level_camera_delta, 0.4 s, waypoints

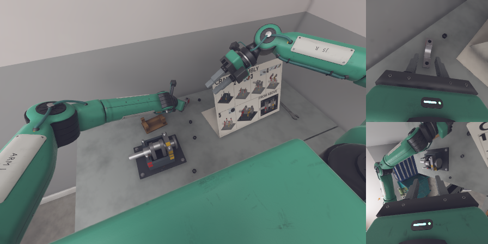R 107 362 413, -71 66 -26, 61 75 25, 44. L -13 622 579, 34 71 62, 88 0 -48, 44. Base. Head -22 54. Camera 682, 0 81 58, 100 0 0

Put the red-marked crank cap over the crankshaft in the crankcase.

R500500500 L507525506 B500500500 E500500
